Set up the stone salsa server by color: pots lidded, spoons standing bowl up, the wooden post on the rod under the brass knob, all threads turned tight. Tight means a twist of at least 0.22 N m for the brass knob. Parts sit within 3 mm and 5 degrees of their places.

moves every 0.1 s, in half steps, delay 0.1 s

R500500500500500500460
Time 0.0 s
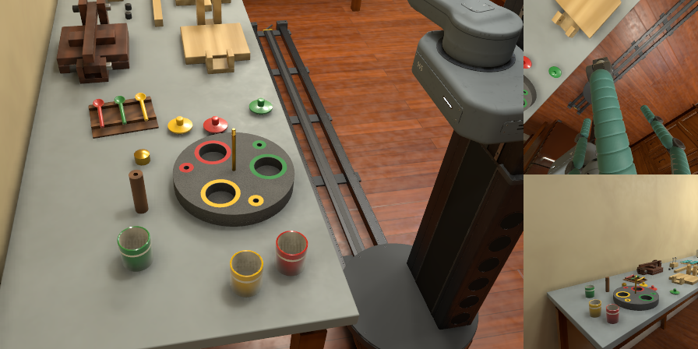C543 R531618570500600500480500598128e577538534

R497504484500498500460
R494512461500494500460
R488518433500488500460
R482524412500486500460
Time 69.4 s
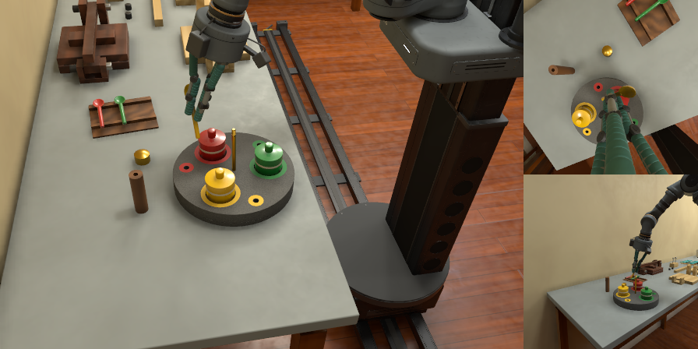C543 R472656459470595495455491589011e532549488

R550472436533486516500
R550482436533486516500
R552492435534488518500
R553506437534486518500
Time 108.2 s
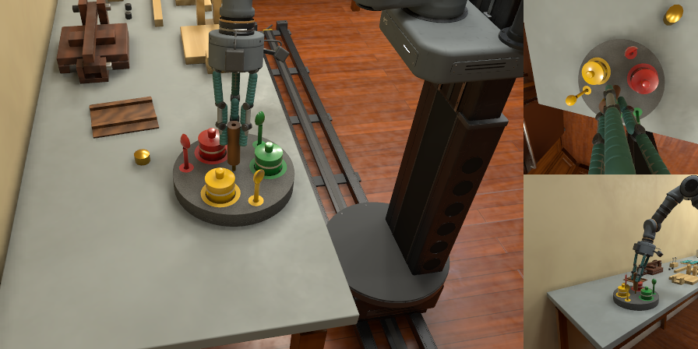C543 R489664449499595468413515547027e524552498

hold
hold
R499500498502500499517
hold
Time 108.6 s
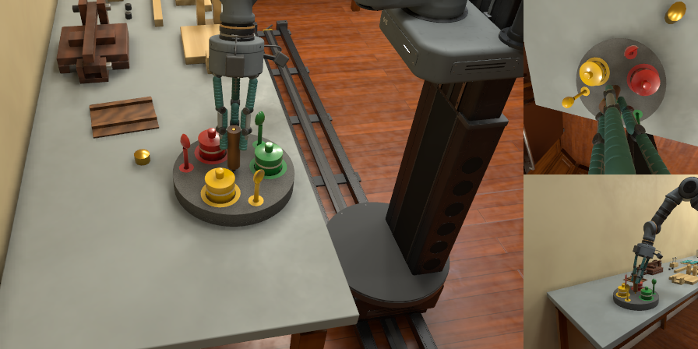C543 R489666449498595468413514547027e523553497

R500502500500500500500
R501502502
hold
hold
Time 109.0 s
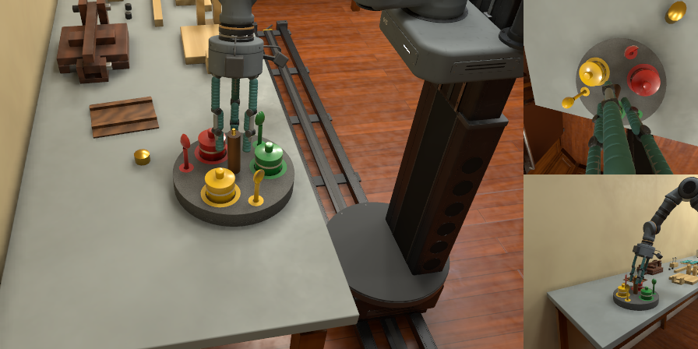C543 R489666449499595469413514547045e523553497

hold
R500486504
R499464513
R497440523501496502500
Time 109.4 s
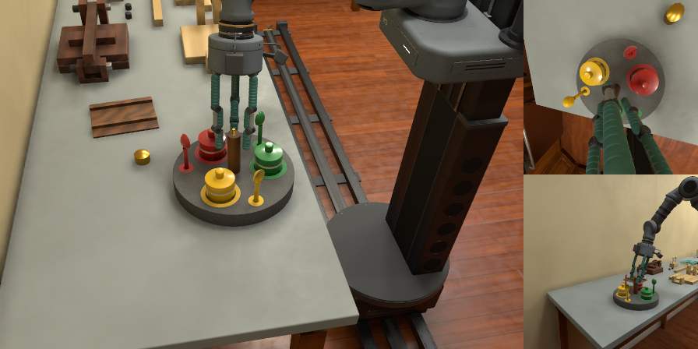C543 R489664450499595469413514547045e523552497

R494424531503488503500
R479436531507480506500
R459468527510472508500
R444498521513468509500
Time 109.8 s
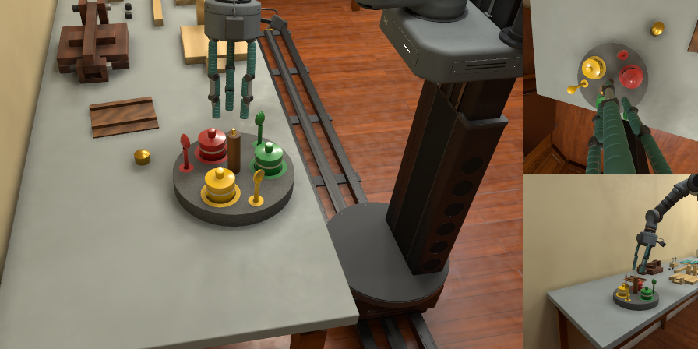C543 R486650456498596471408510538045e528547504

R435520516513468509500
R430530514511468510500
R430534514511468510500
R427536513511468510500
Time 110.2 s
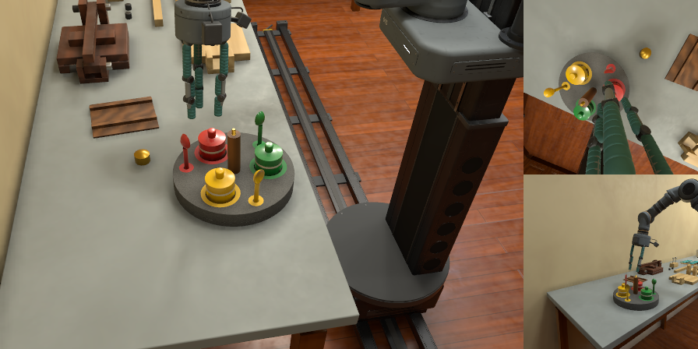C543 R472655460498598480401501514045e520553502

R426540511512468512500
R428542510510468513500
R430542510510468513500
R430542510510468513500
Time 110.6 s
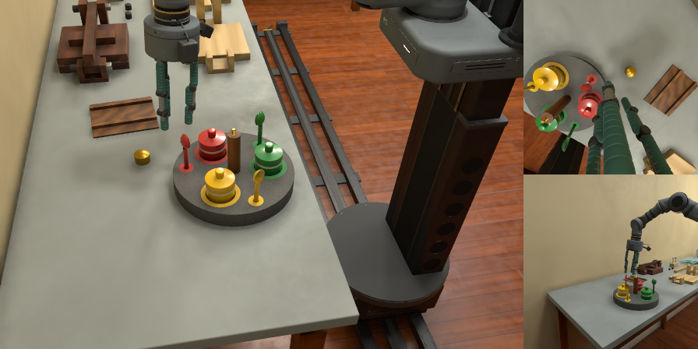C543 R456663462494599487401493489045e509565498

R433546508510466513500
R444550508509468511500
R458552504509472511500
R471546500506482508500
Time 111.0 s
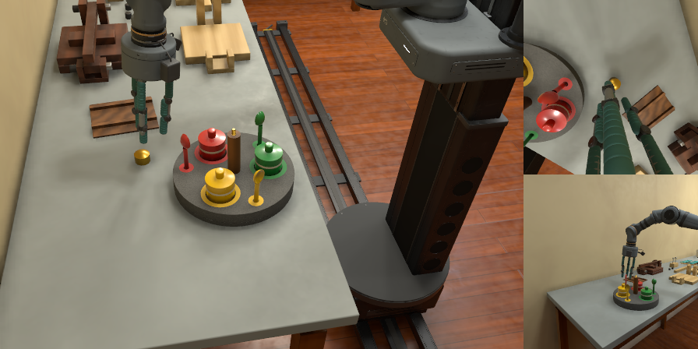C543 R443674465490599493407488465045e502580496

R483536497502492505500
R490522498
hold
hold
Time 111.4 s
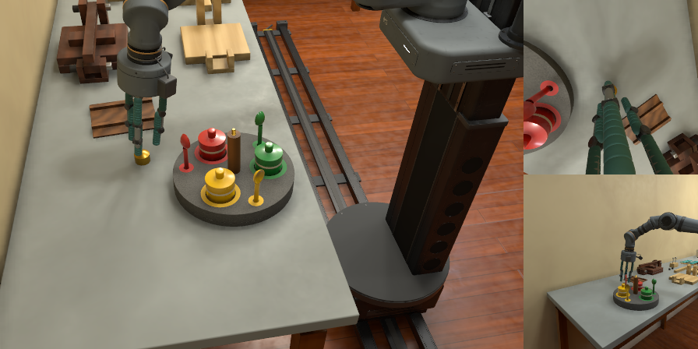C543 R440681465487599495410486459045e499587494

R502502499
R501508497496502502500
R498516496495502502500
R497526497
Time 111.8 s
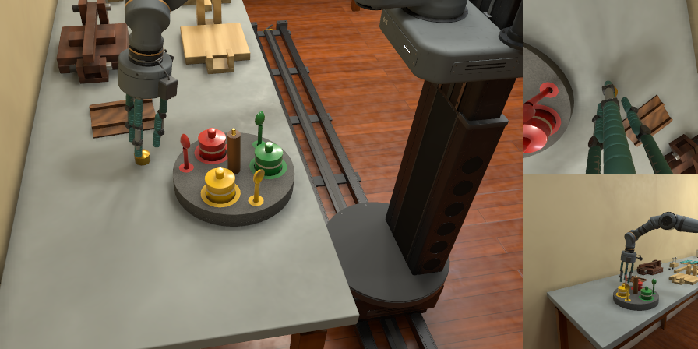C543 R440682464486599493410484460045e499587494

R497532497
R496528495
R497520497
R498510501
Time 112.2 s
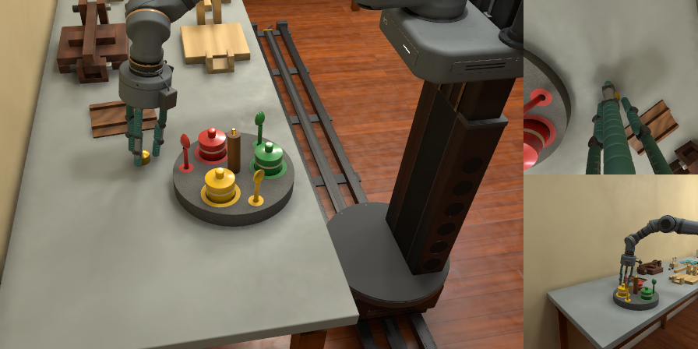C543 R439688463486599492410484460045e498591494

hold
hold
hold
R500500500500500500460
R500500500500500500460
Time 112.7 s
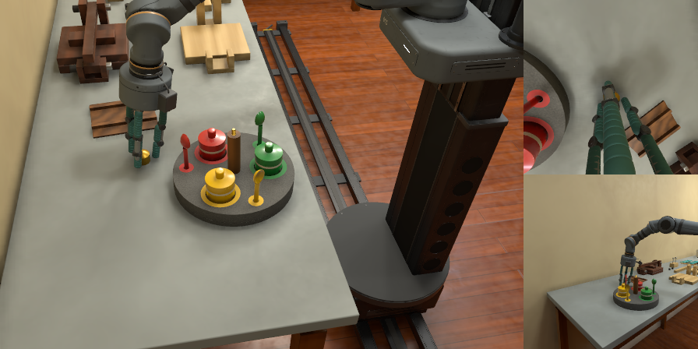C543 R439689464486599492410484460045e498592494

R500500500500500500460
R500500500500500500461
hold
hold
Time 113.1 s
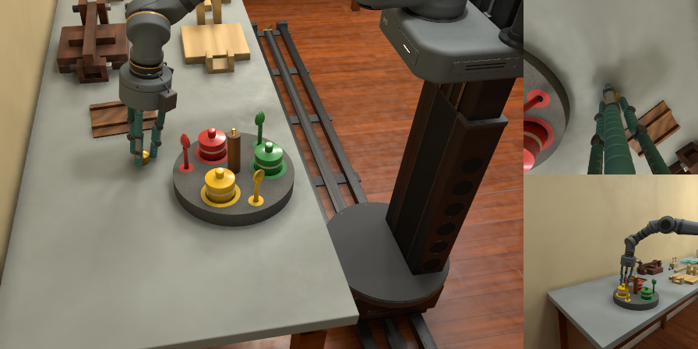C543 R439689464486599492410484460034e498592494

hold
hold
hold
hold
R506476499500498500500
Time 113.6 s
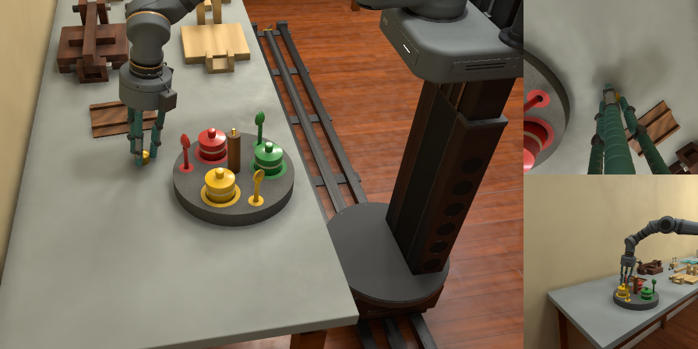C543 R439689464486599492410484460033e498592494

R516450497500494500500
R530424498500488500500
R545412497500480500500
R553408496501478497500
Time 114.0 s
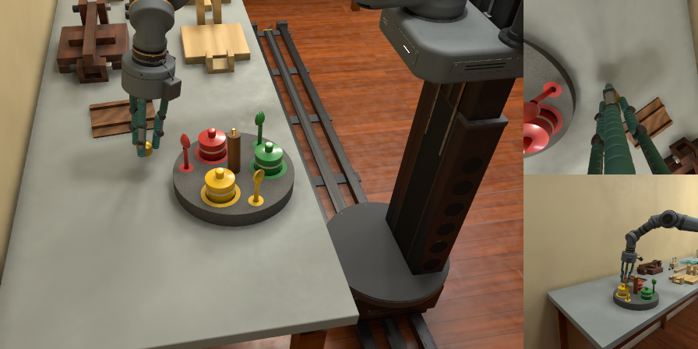C543 R442679463485599491412483456033e501582495

R562414492503478497500
R570424484501478497500
R577430476501476497500
R584440471501476497500
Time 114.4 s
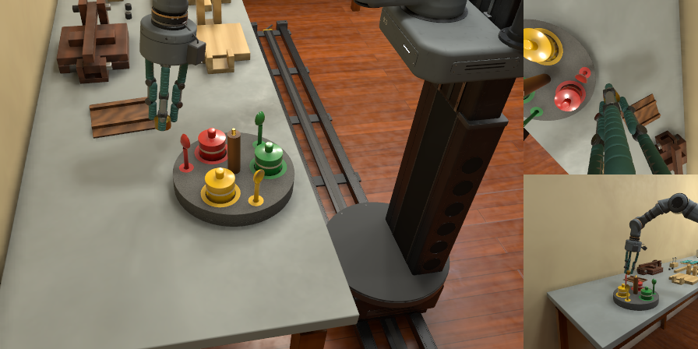C543 R455661461487599489420483442033e511564498

R588448467501476497500
R591456464501478497500
R591464464503478497500
R586484468503478497500
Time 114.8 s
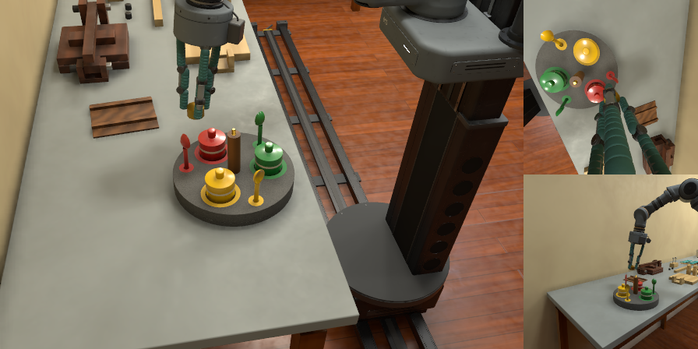C543 R474649454489599488432484429033e524553498

R572502474501482497500
R545516484499490498500
R521522493499496498500
R507518497
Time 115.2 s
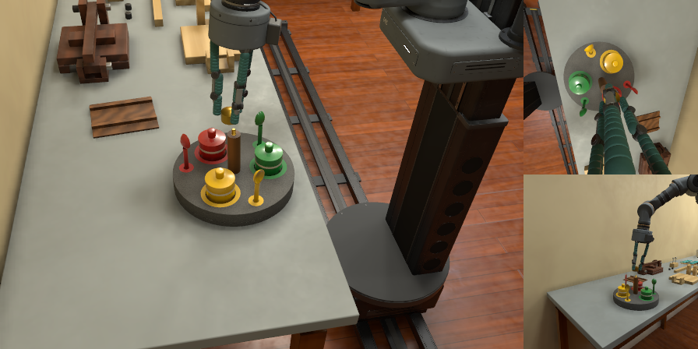C543 R489648449492599487441485421033e531549497

hold
hold
hold
hold
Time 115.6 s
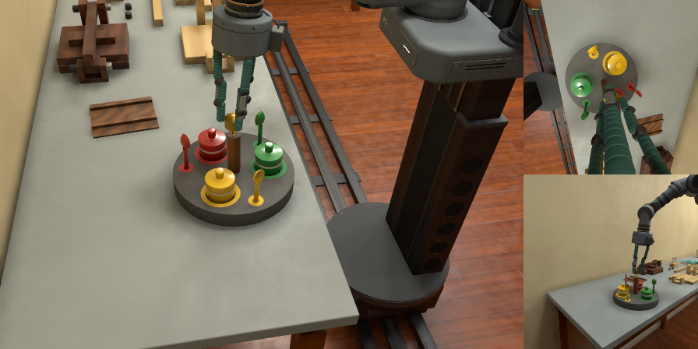C543 R490651449493599487441485420033e531549496

hold
hold
R501502502502500499500
R499508503504500498500
R499510503504500498500
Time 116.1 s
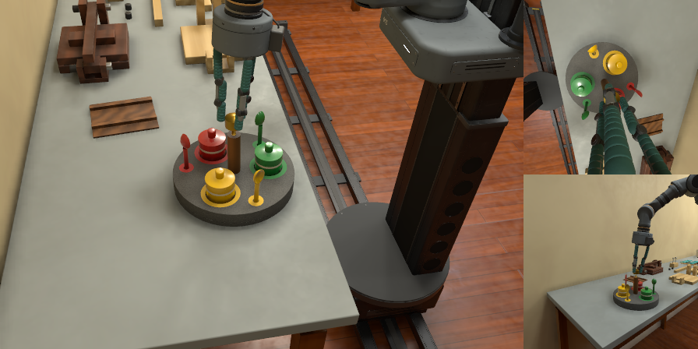C543 R490651449493599488441486420033e531550496

R500510500
R500510500
R503510501
R500510500
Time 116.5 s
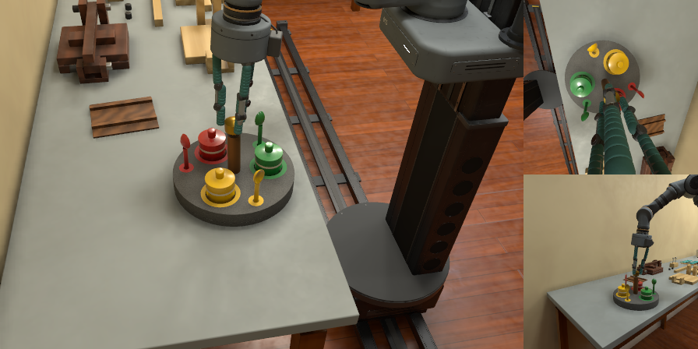C543 R490653449494599489441488420033e530551494

R500508500
R500504500
R500500500
hold
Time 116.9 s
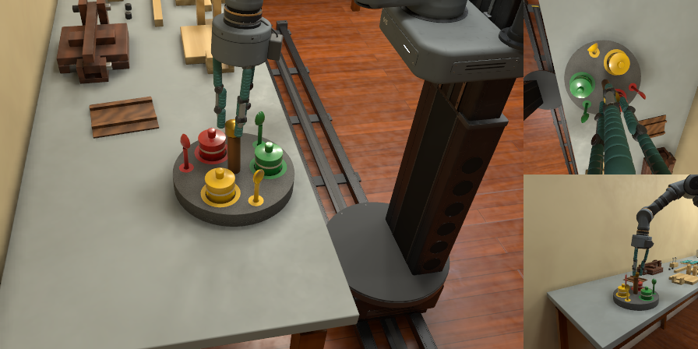C543 R490655449494599489441488420033e529551494

hold
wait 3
R500500500500500500515
hold
hold
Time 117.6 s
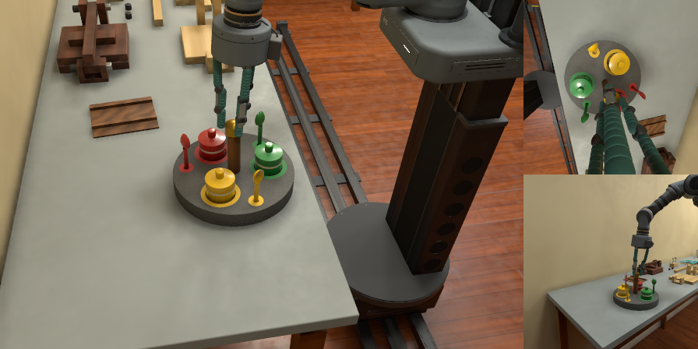C543 R490655449494599489441488420036e529551494

hold
hold
R498500501504500498500
R498502501508500494500
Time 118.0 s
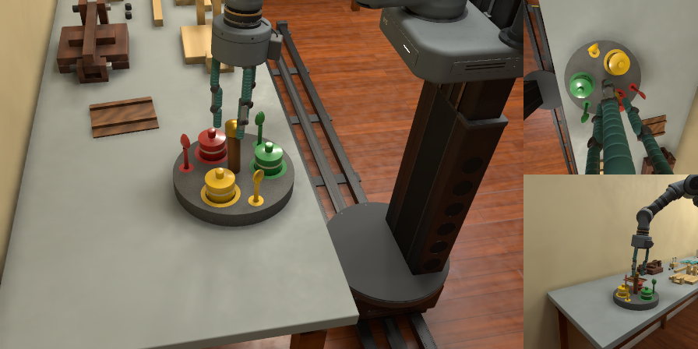C543 R490655449494599490441488420048e529552493

R500504500512500492500
R499506498512500492500
R500504500508500494500
R500502500505500498500
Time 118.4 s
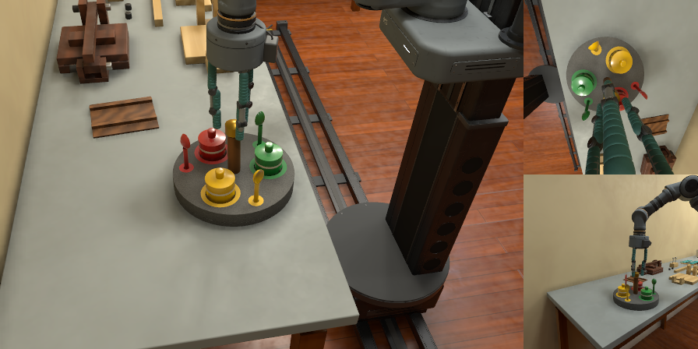C543 R489655449499600497441497419048e527555489

R500500500504500498500
hold
hold
hold
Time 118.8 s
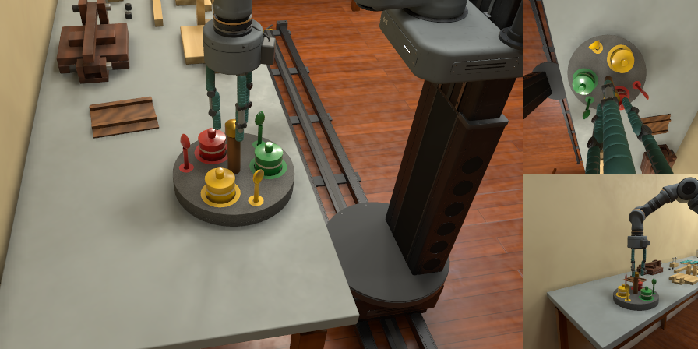C543 R489656449500600500441500419048e526556487

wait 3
R499502503
hold
R500500500
hold
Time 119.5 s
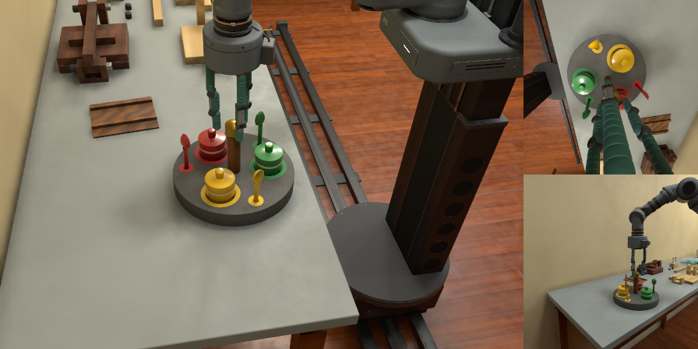C543 R489656449500600500441500419048e526556488

hold
R501500497500484500493
R501500497500466500500
R501500497500446500500
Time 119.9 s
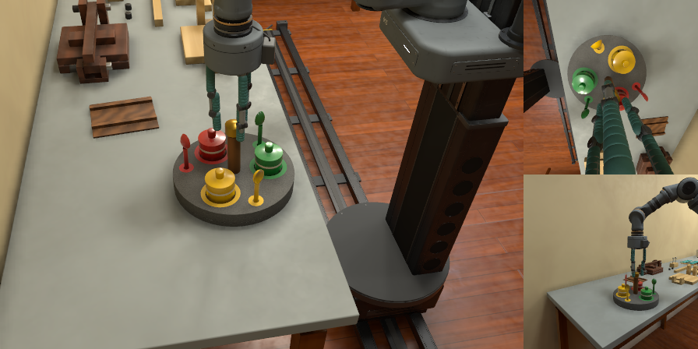C543 R490656449500600500448500415045e526556488

R500500500500430500500
R500500500500422500500
R500500500500426500500
R500500500500456500500
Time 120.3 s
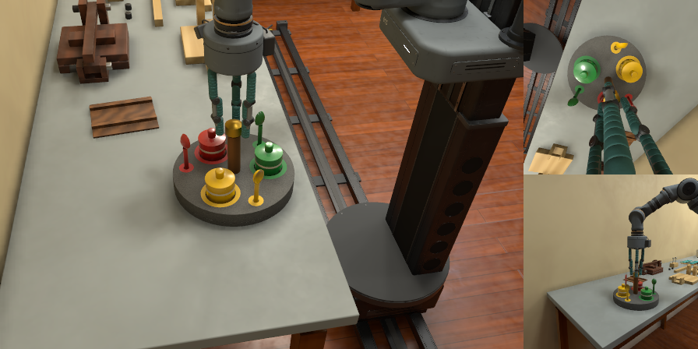C543 R490656448500600500497500400041e526557488

R500500500500484500500
hold
hold
R500500500500518500489
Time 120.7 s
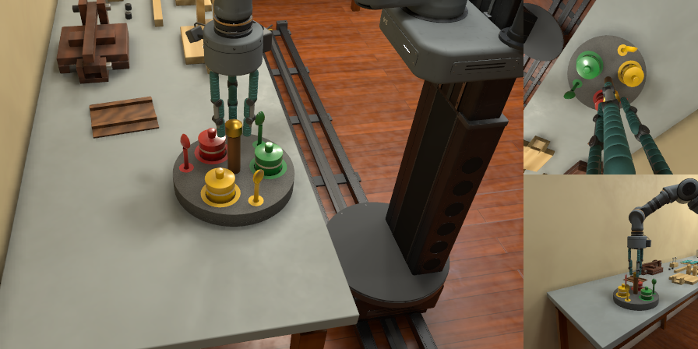C543 R490656449500600500511500401041e526557488

R500500500500536500500
R500500500500566500500
R500500500500590500500
R500500500500602500500
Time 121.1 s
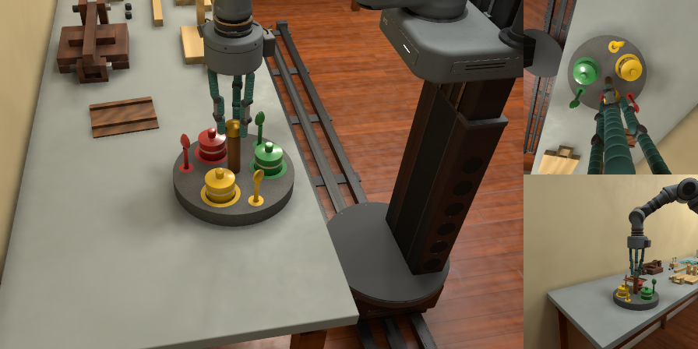C543 R490656449500600500474500403033e526557488

R500500500500604500500
R500500500500604500496
R500500500500606500500
R500500500500604500500
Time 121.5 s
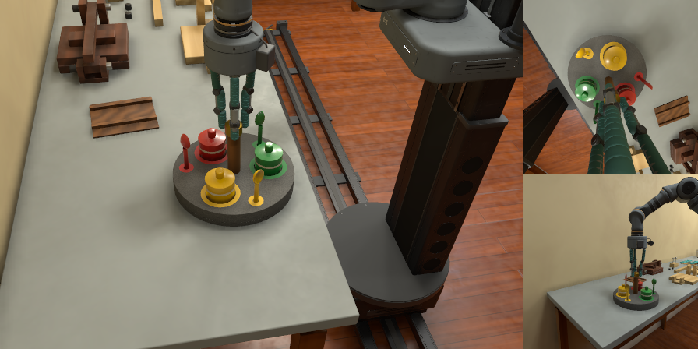C543 R490656449500600500414500450033e526556487

R500500500500606500500
R500500500500606500500
R500500500500604500500
R500500500500604500500
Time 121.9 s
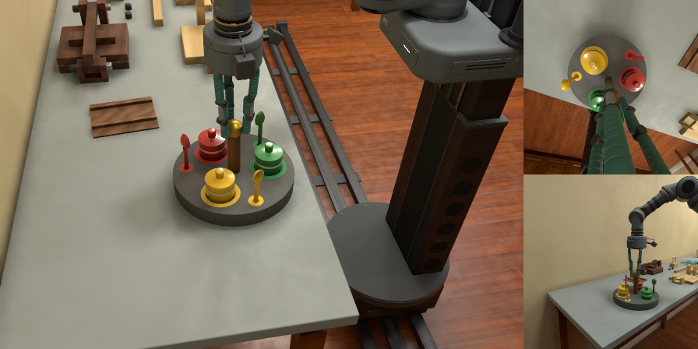C543 R490656449501600500403501526033e527555486

R500498500500606500500
R500498500501604502500
R500498500501604502500
R500498500500604500500
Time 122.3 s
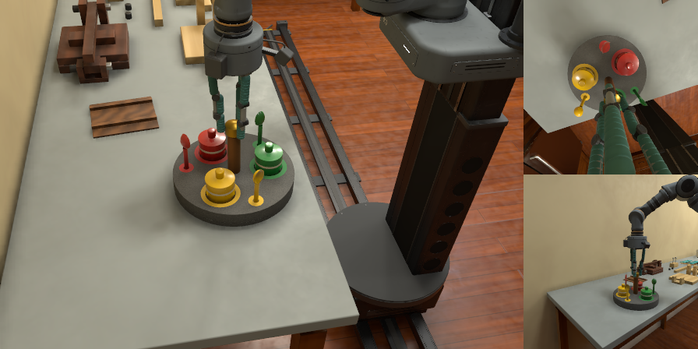C543 R490656449500600500450500587033e528555485

R500498500500606500500
R500498500500606500500
R500498500500604500500
R500498500500602500500
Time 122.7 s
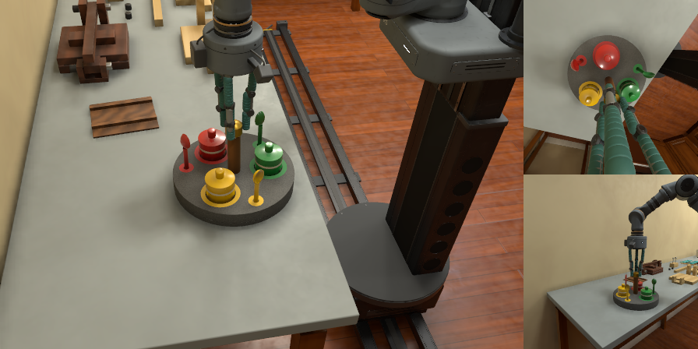C543 R490656449500600500527500596033e528554483

R500498500500606500500
R500498500500606500500
R500498500500604500500
R502498499500604500500
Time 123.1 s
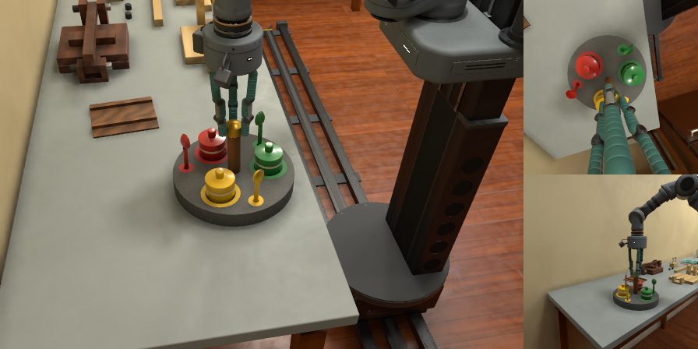C543 R489656449500600499587500549033e530554482

R502498499500606500500
R502498499500606500500
R502498499500604500500
R502498499500604500500
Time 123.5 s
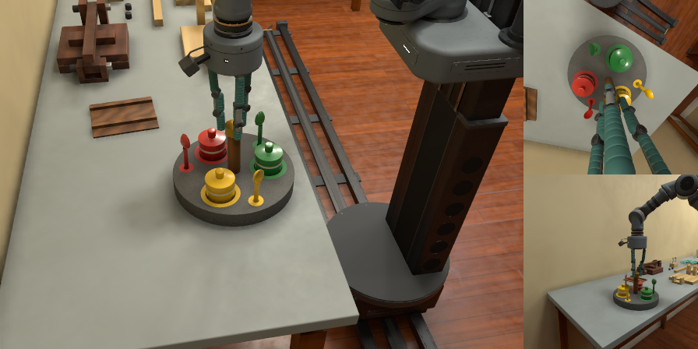C543 R489656449500600500596500473033e531554480

R502498499500596500500
R502498499500560500500
R502498499500522500500
hold
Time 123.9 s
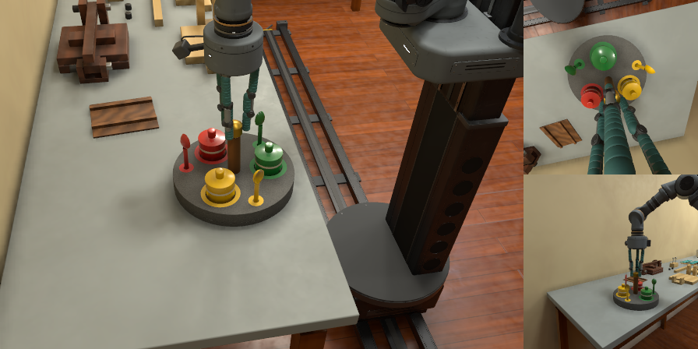C543 R489656449500600500567500426033e532554479

hold
R502498499500484500510
R502498499500464500508
R500498500500434500500
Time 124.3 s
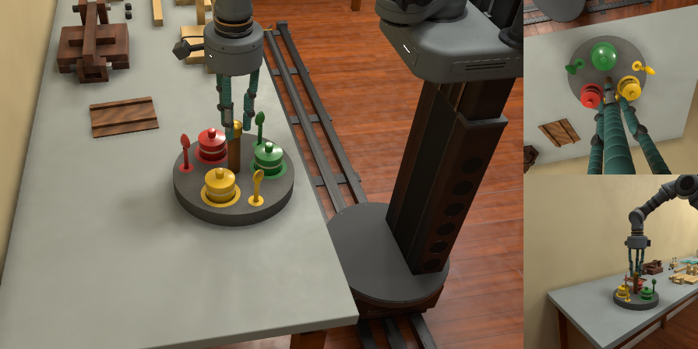C543 R490656448500600500572500431037e532554479

R498500501500410500500
R498500501500398500500
R500500500500394500500
R500500500500394500500
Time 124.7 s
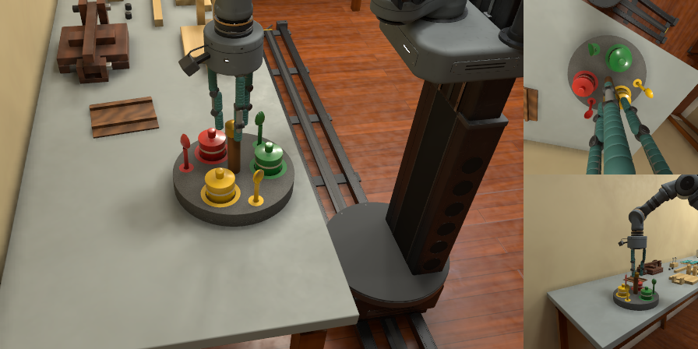C543 R490656448500600500600500491041e531554480

R500500500500396500500
R498500501499394498500
R498500501501396497500
R500500500500396500500
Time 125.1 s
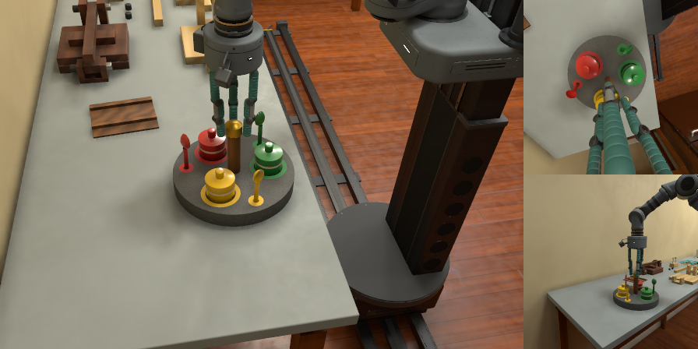C543 R489656449500600500576500565041e530554482

R502500499500396500500
R501500502500396500500
R498500501500396500500
R500500500499396498500
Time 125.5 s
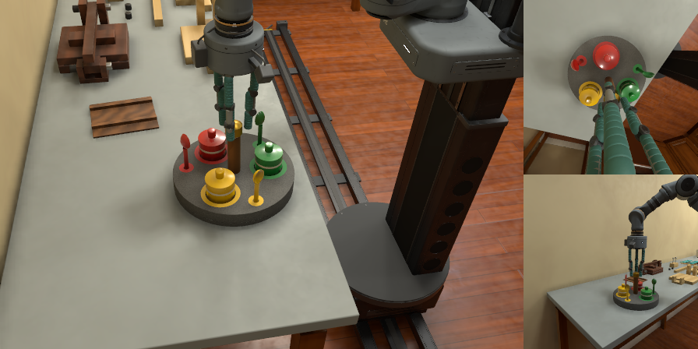C543 R490656449500600500508500600041e529554483

R500500500499396498500
R500500500500396500500
R500500500500396500500
R500500500500396500500
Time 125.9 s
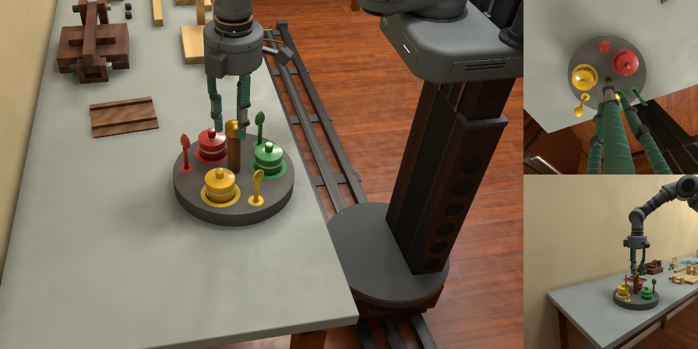C543 R490656448500600500435500576041e528555485

R500500500500396500500
R500500500500396500500
R500500500500396500500
R500502500500396500500
